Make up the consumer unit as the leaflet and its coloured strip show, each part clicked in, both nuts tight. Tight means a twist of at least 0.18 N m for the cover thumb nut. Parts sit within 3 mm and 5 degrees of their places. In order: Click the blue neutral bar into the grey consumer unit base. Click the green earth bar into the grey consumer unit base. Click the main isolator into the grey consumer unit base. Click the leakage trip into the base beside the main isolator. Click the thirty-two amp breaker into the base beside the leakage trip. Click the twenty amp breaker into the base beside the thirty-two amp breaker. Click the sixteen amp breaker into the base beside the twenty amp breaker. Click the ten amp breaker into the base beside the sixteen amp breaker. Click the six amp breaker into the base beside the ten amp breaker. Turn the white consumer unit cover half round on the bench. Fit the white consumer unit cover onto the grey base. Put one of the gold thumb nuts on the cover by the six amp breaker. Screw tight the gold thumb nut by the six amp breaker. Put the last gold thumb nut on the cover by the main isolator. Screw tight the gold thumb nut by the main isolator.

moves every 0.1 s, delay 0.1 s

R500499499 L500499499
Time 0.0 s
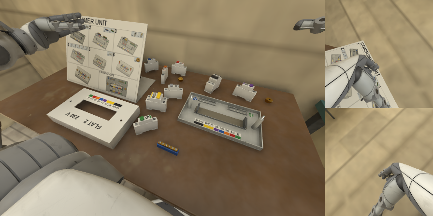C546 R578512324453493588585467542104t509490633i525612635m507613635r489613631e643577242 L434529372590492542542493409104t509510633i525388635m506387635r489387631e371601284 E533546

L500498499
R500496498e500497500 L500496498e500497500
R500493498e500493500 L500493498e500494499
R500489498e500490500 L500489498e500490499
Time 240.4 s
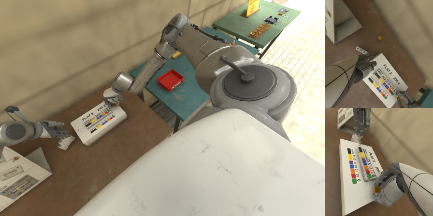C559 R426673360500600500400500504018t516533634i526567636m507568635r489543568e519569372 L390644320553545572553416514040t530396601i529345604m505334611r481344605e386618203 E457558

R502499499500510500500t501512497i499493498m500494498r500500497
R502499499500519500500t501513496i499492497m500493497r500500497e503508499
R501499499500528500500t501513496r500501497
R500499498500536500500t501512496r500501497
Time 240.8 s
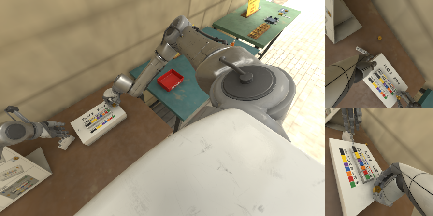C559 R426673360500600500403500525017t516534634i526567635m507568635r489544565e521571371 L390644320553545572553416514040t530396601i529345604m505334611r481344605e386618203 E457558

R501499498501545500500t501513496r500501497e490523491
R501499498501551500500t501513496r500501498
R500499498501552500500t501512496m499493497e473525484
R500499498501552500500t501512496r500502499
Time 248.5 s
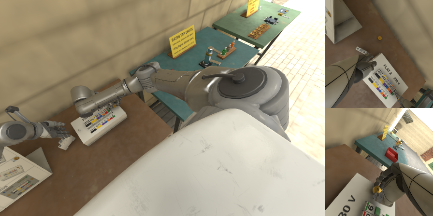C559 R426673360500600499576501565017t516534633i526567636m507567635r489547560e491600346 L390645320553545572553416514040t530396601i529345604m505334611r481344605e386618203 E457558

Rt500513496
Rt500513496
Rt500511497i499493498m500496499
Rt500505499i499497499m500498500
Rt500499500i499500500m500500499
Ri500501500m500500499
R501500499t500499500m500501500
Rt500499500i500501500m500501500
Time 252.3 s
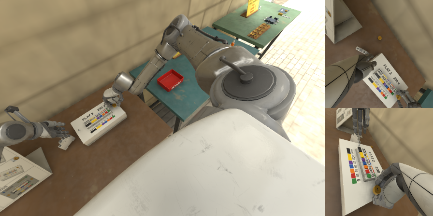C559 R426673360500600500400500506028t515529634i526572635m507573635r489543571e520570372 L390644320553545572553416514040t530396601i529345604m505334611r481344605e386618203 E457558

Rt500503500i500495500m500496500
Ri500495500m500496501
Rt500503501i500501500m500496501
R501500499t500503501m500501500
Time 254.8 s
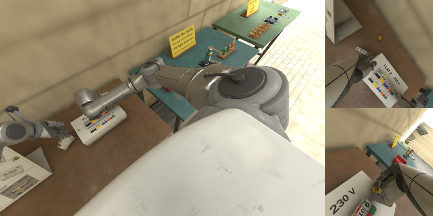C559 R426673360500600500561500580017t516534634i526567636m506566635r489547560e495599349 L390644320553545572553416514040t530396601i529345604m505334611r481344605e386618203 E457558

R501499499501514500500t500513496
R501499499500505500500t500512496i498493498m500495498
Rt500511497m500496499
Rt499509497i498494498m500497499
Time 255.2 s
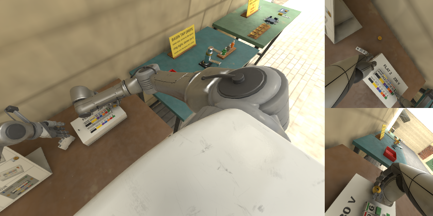C559 R426673360500600500577500564017t516534634i526567635m506566635r489547560e491601345 L390644320553545572553416514040t530396601i529345604m505334611r481344605e386618203 E457558

Rt499507498i499495498
Rt500503499i500498499m500499499
Rt500501500i500500501m500500499
Rt500499500i500501500m500501500
hold
Rt500499500i500501499m500501500
Rt500498500i500502500m500502500
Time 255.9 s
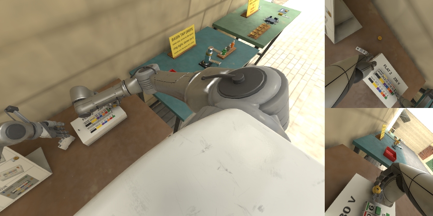C559 R426673360500600500577500564021t516532634i527570635m506568635r489547560e491601345 L390644320553545572553416514040t530396601i529345604m505334611r481344605e386618203 E457558

Rt499495500i499506500m500507500r500499502
Rr500497506
Ri499503500r500497507
Rr500498507
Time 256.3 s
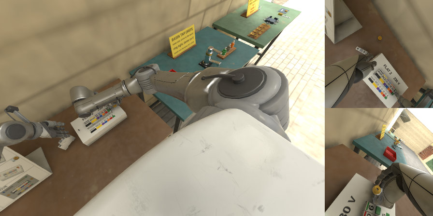C559 R426673360500600500577500564032t515527634i526575635m506575635r489544566e491601345 L390644320553545572553416514040t530396601i529345604m505334611r481344605e386618203 E457558

R501500500500494500500
R501499500500486500500r500500503e506494508
R501499500500477501500
R501499500500469501500
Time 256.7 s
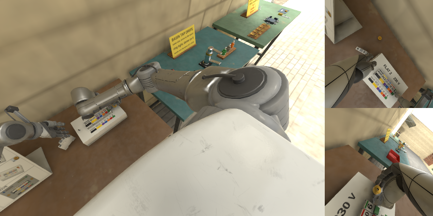C559 R426673360501600500566499575032t515527634i525575635m506575635r489543570e492600346 L390644320553545572553416514040t530396601i529345604m505334611r481344605e386618203 E457558

R502499500500460500500e523486524
R502498500500452500500
R502498500500449500500e532477528
R502499500499448501500
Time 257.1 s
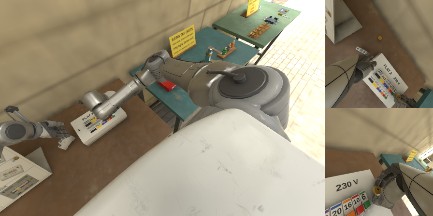C559 R426673360501600501508499600032t515527634i525575635m506575635r489544571e502594356 L390644320553545572553416514040t530396601i529345604m505334611r481344605e386618203 E457558

R501499500499448501500e533474524
R502499500499449501500
R501499500499449501500e528473518
R501499500499449501500
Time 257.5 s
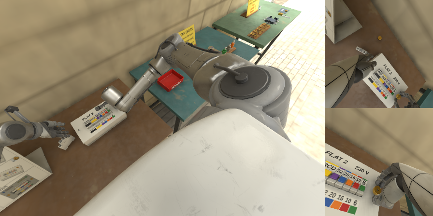C559 R426673360501600501436500577032t515527634i525575635m506575635r489544571e515583366 L390644320553545572553416514040t530396601i529345604m505334611r481344605e386618203 E457558

R501499501499453500500
R501499501499460501500
R500499501499469501500
R500499501499478501500
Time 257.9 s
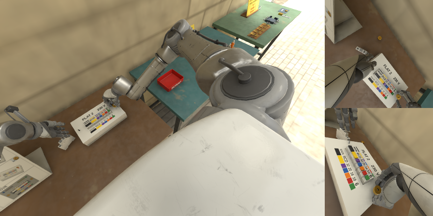C559 R426673360500600501402500522032t515527634i525575635m506575635r489544571e521574371 L390644320553545572553416514040t530396601i529345604m505334611r481344605e386618203 E457558

R500498501499488500500
R501499500499496500500
hold
hold
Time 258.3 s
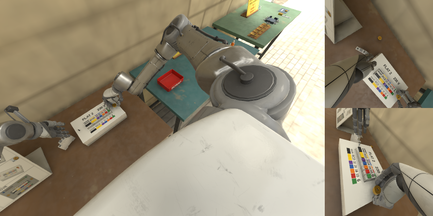C559 R426673360500600500400500506032t515527634i525575635m506575635r489544571e520570372 L390644320553545572553416514040t530396601i529345604m505334611r481344605e386618203 E457558

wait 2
Rt500501500i500497500m501497500
R500500499t501504500i500495500m501495500
Ri500495500m500495500
Ri500495500m500495500
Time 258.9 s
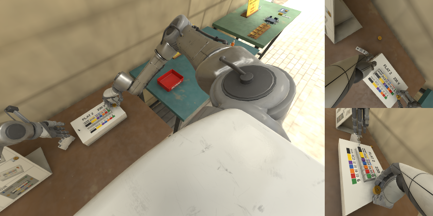C559 R426673360500600500400500506026t515529634i525571636m507571635r489544571e520570372 L390644320553545572553416514040t530396601i529345604m505334611r481344605e386618203 E457558

Rt500503501i500495500m500495500
Ri500499500
Rt501504500m500500499
Rt500504499i500496499m500497499
Rt501509497i499493498m499494498r500500497
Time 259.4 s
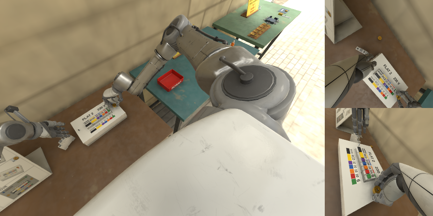C559 R426673360500600500400500506020t516532635i526569636m507569635r489544571e520570372 L390644320553545572553416514040t530396601i529345604m505334611r481344605e386618203 E457558

Rt501510497i499492498m499493498
Rt501511497i499492498m500493497r500500497
Rt501511497r500500497
R501499499500502500500t501511497m500494498r500500497
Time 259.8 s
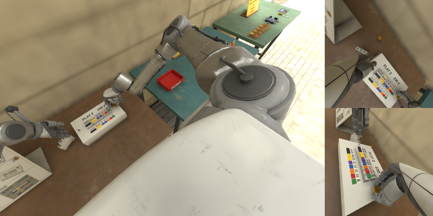C559 R426673360500600500400500506017t516533634i526567636m507566635r489544567e520570372 L390644320553545572553416514040t530396601i529345604m505334611r481344605e386618203 E457558

R501499499500509500500t501512497r500500497e500503499
R501499499500519500500t501513497i498492498m500493498r500501497
R501499499500528500500t501513496m500493497r500501497
R501499498500536500500t501513496r500501497e498520494
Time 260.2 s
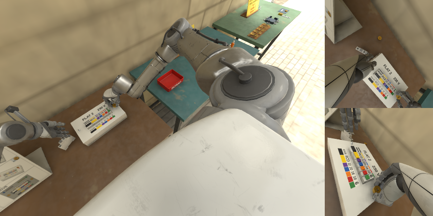C559 R426673360500600499405500532017t516533634i526567636m507566635r489545563e522575371 L390644320553545572553416514040t530396601i529345604m505334611r481344605e386618203 E457558

R501500498501544500500t500511497i499493498m499494498r500501498
R500500498501550500500t500510497m500495498r500501499e480525487
R500499498501552500500t500509497r500502499
R500500498501552499500t500509497i498494498m500496498e468526480
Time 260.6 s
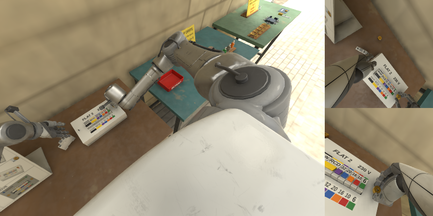C559 R426673360499600499441500581017t516533634i526566636m507566635r489546561e518582367 L390644320553545572553416514040t530396601i529345604m505334611r481344605e386618203 E457558

R500500498500552499500t500510497
R500499498500552499500t501512497i498493498m500495498e464524474
R500499498501552499500t501516496i499492498m500494498
R500499498501549499500t501516495i499492497e465519471
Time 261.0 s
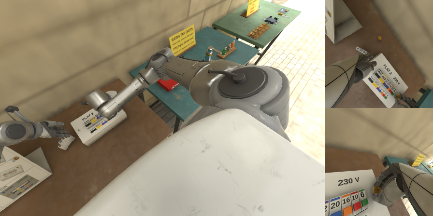C559 R426673360499600499515501599017t516533634i526566636m507566635r489547560e505593358 L390644320553545572553416514040t530396601i529345604m505334611r481344605e386618203 E457558

R500499498501543499500t501516495
R500500499500536499500t501514496
R500499499500527500500t501513496
R500499499500518500500t501514496i498491498m499493497
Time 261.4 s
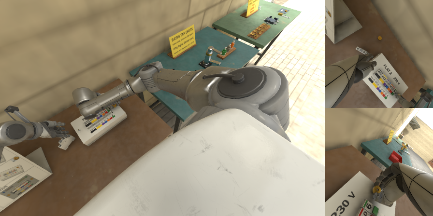C559 R426674360500600500569500573017t516534634i526567635m507566635r489547560e494600347 L390644320553545572553416514040t530396601i529345604m505334611r481344605e386618203 E457558

Rt501515495
R500499499500502500500t501515496i498491497m500493497
Rt500514496
Rt500513496
Rt500508498i499495499m500496499
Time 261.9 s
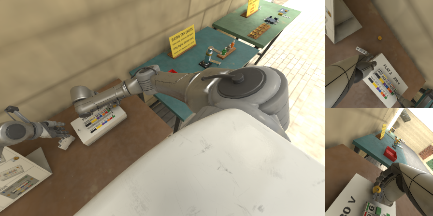C559 R426673360500600500577500564018t516533634i527568636m507567636r489547560e491602344 L390644320553545572553416514040t530396601i529345604m505334611r481344605e386618203 E457558

Rt500501500i500499500m500499500
Rt500499500i500501500m499500500
Rm500500499
Rt500499500m500501500
Ri500501500m500501500
Rt499496500i500504500m500504500
Rt499494500i499508499m500508499r500498504
Rt499496500i499506499r500499505
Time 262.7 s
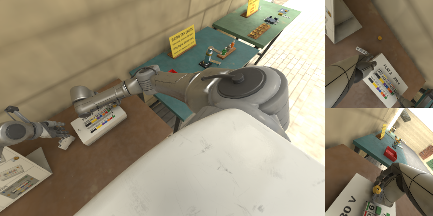C559 R425673360500600500576500564025t515530634i527572636m506571636r489547560e491602344 L390644320553545572553416514040t530396601i529345604m505334611r481344605e386618203 E457558

Ri499502500m500503500r500499506
Rr500499506
Rm500499500
R502500500501497500500i500499500r500498504
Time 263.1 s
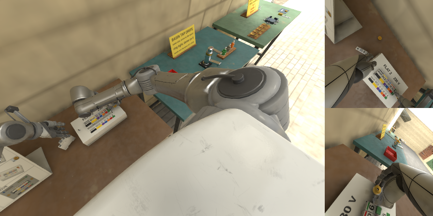C559 R425673360500600500576500564033t515527634i525575636m506576635r489545569e491602344 L390644320553545572553416514040t530396601i529345604m505334611r481344605e386618203 E457558

R501500500501490500500r500499502e503495506
R501499500500482500500
R502498500500473500500
R502499500500464500500
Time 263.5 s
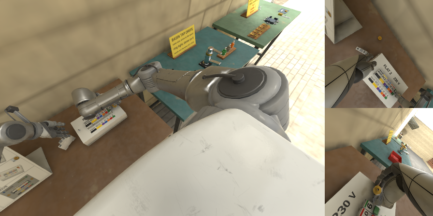C559 R425673360500600500562500579032t515527634i525575636m506575635r489543571e493600347 L390644320553545572553416514040t530396601i529345604m505334611r481344605e386618203 E457558

R502499500500456500500e526483526
R502499499499451500500
R502499500499449500500e532477527
R502499500499448501500e533474526
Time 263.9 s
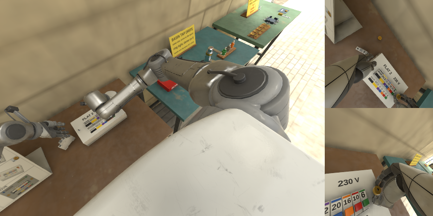C559 R426673360501600501489500599032t515527634i525575636m506575635r489544571e507591360 L390644320553545572553416514040t530396601i529345604m505334611r481344605e386618203 E457558

R502498500499448501500
R502498500499449501500e530474519
R501499500499449501500
R501499501499451501500e519474513
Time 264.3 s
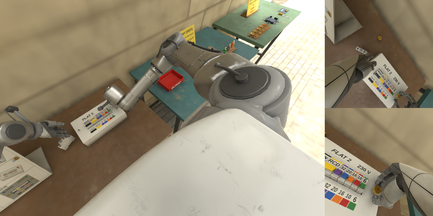C559 R426673360501600501429500571032t515527634i525575636m506575635r489544571e517583367 L390644320553545572553416514040t530396601i529345604m505334611r481344605e386618203 E457558

R501499501499457501500
R500499501499464501500
R500499501499473501500
R500499500499483501500
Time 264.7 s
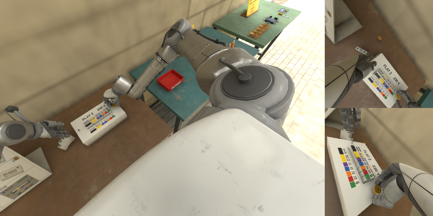C559 R426673360500600501401500513032t515527634i525575636m506575635r489544571e521572371 L390644320553545572553416514040t530396601i529345604m505334611r481344605e386618203 E457558

R500499500499492500500
hold
hold
R500499500
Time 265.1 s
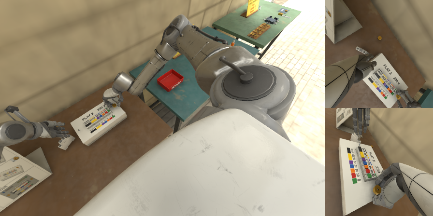C559 R426673360500600500400500506032t515527634i525575636m506575635r489544571e520570372 L390644320553545572553416514040t530396601i529345604m505334611r481344605e386618203 E457558

hold
hold
R500499499
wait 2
Rt500501500i500499500
Rt501504500i500495500m500496500
R501500499t501505500i500495500
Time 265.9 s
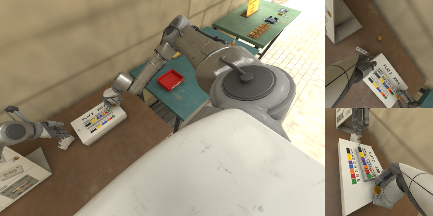C559 R426673360500600500400500506032t515527634i525574636m506575635r489544571e520570372 L390644320553545572553416514040t530396601i529345604m505334611r481344605e386618203 E457558

Rt501504500i500494500m500496500
Rt501504500i500495500m500496500
Rt501503500i500499500m500496500
Rt500501500i500498499m501500500
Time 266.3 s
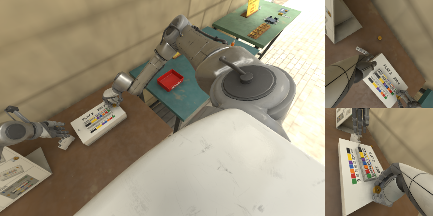C559 R426673360500600500400500506020t516532634i526568636m506569635r489544571e520570372 L390644320553545572553416514040t530396601i529345604m505334611r481344605e386618203 E457558

Rt500505498i499495498m500499499r500500499
Rt501509497i499493498m500497498r500500497
Rt500506498i499495499m500498499r500500497
Rt500506499i499495499m500498500r500500497
R501499499500506500500t500508498i499494498m500497499r500500497
R501499499500514500500t500509498r500500497
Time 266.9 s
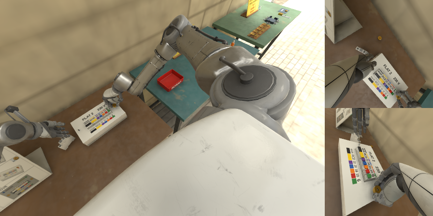C559 R426673360500600500400500506019t516533634i526568636m507569635r489544568e520570371 L390644320553545572553416514040t530396601i529345604m505334611r481344605e386618203 E457558

R501499499500524501500t500510497i499493498m500496498r500501497e504514497
R501499499501532501500t500509498i499494499m500497499r500501497
R500499499501540500500t500510497i499493498r500501497
R500499499500547500500t501512497i498492498m500496499r500501497e485525489
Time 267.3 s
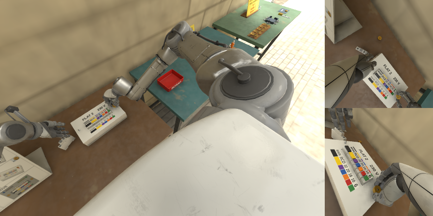C559 R426674360500600500411500546018t516534634i526568636m507568634r489545563e521579369 L390644320553545572553416514040t530396601i529345604m505334611r481344605e386618203 E457558

R500499499500551500500t501514496i498492497m500495498
R500499499501552499500t501514495r500501499e470526481
R500499499501552499500t501515495i498491497m499495498r500501499
R500499499501552499500t501515496e465525475
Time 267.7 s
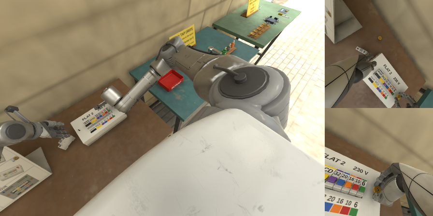C559 R426674360499600499458501591017t516534634i526567635m507567634r489546561e514587364 L390644320553545572553416514040t530396601i529345604m505334611r481344605e386618203 E457558

R500499499501552499500t501515496
R500499499501552499500t501515496e464520471
R500499499501547499500t501515496
R500499499500540499500t501515496
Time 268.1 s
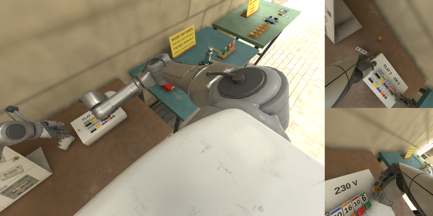C559 R426674360499600499534501594017t516534634i526567635m506567634r489546560e500598353 L390644320553545572553416514040t530396601i529345604m505334611r481344605e386618203 E457558

R501499499500531500500t501515496
R501500499501522500500t501515496
R501499499501512499500t501515495
Rt500510496i499492498m501497499
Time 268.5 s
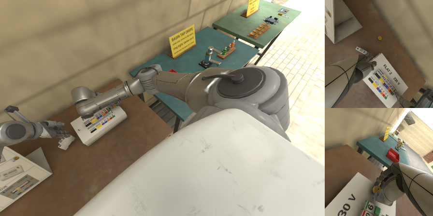C559 R426674360499600500574500567017t516534634i526567635m506567634r489546560e492602345 L390644320553545572553416514040t530396601i529345604m505334611r481344605e386618203 E457558

R501500499500501500500t500511496
Rt500510497e498495502
Rt500510497
R501499500t500510497
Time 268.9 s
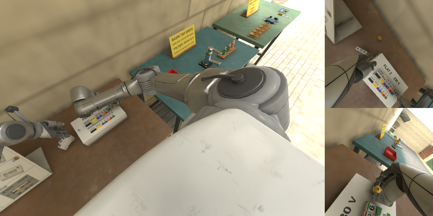C559 R425674360500600500577500564017t516534634i526567636m507567634r489546560e491602344 L390644320553545572553416514040t530396601i529345604m505334611r481344605e386618203 E457558

Rt500510497
Rt500510497
Rt500510497
Rt500510497m500497499
Rt500510497i499493498
Rt500511497
Rt500511497
Rt500510497i498493498
Rt500506499i499496499m500498500
Rt500501500i500499500m500499500
Rt500499500i500501500m500501500
hold
Rt500499500i500501500m500501500
Ri500501500m500502500
R502499500t499496500i500504500m500505500
Rt499495500i500507500m500507500r500498504
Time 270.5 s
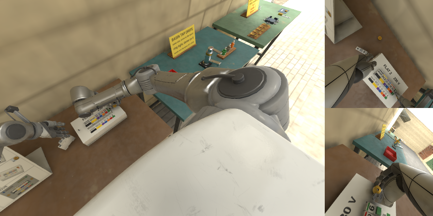C559 R426673360500600500577500564022t515531634i527569636m507570635r489546560e491601345 L390644320553545572553416514040t530396601i529345604m505334611r481344605e386618203 E457558

Ri499505499m500504500r500497507
Rr500497507
R501500499500497500500i499500500r500499506
R501500499500490500500r500500504
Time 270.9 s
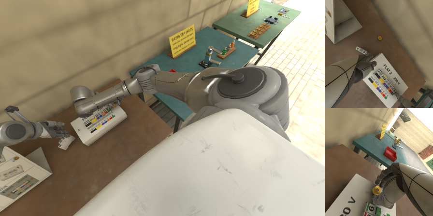C559 R426673360500600500577500564032t515527634i526575635m507575635r489543566e491601345 L390644320553545572553416514040t530396601i529345604m505334611r481344605e386618203 E457558

R501499500500482500500r500501503
R502499500500473500500
R501499500500464501500r500500501
R501499500500456501500e527484526
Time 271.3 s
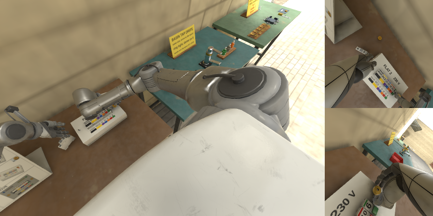C559 R426673360500600500557500582032t515527634i525575636m507575635r489544571e495600349 L390644320553545572553416514040t530396601i529345604m505334611r481344605e386618203 E457558

R502499499500451500500
R502498499500449500500e532476527
R502498500499448500500
R502499500499448500500e532473523
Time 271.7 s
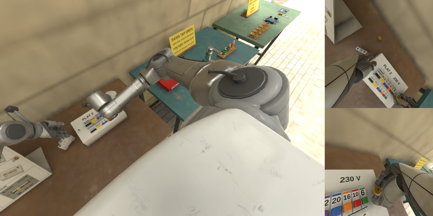C559 R426673360500600501480499598032t515527634i525575636m507575635r489543571e511589362 L390644320553545572553416514040t530396601i529345604m505334611r481344605e386618203 E457558

R501499500499449501500
R501499501499449501500e525473517
R501499501499451501500
R501498501499457501500
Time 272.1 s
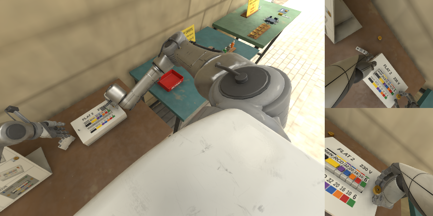C559 R426673360501600501423500564032t515527634i525575636m507575635r489543571e519580368 L390644320553545572553416514040t530396601i529345604m505334611r481344605e386618203 E457558

R500498501499465501500
R500499500499474501500
R500499500499482501500
hold
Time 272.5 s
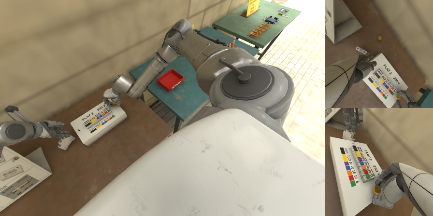C559 R426673360500600501401500515032t515527634i525575636m507575635r489543571e522573371 L390644320553545572553416514040t530396601i529345604m505334611r481344605e386618203 E457558

R500499501499498500500
hold
hold
Rt500502500i500497500m500498500
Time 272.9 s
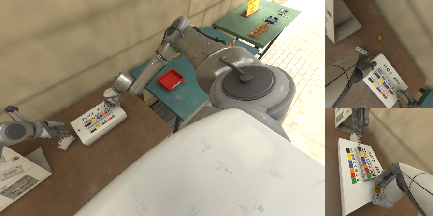C559 R426673360500600500400500507032t515527634i525575636m507575635r489543571e521571372 L390644320553545572553416514040t530396601i529345604m505334611r481344605e386618203 E457558

R500499498t501504500i500495500m500495500
Ri500495500
Rt501504501i500495500m500496501
Ri500496500m500496501
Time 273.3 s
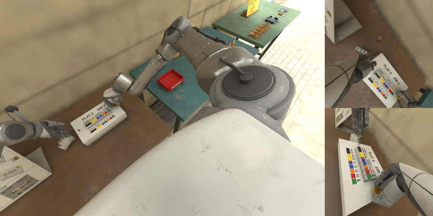C559 R426673360500600500400500507024t515530634i525570636m507571635r489543571e521571372 L390644320553545572553416514040t530396601i529345604m505334611r481344605e386618203 E457558

Rt501504500i500499500m500496500
Rt500503499i500497499m500499499
Rt501508497i499495498m500497498r500500498
Rt501512496i499493498m500495497r500500497
Rt501512497i499493498m500494498r500500497
Rt501512497i499492498r500500497
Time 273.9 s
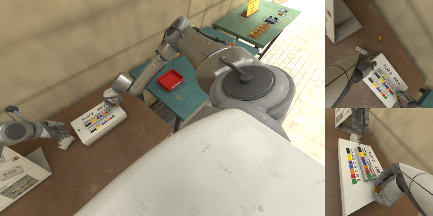C559 R426673360500600500400500507018t516534634i526568635m507568635r489543569e521571371 L390644320553545572553416514040t530396601i529345604m505334611r481344605e386618203 E457558

Rt501512497r500500497
R501499499500503500500t501512497m499494498r500500497
R501499499500510500500t501512497r500501497e501504499
R501499499501518500500t501513496r500501497
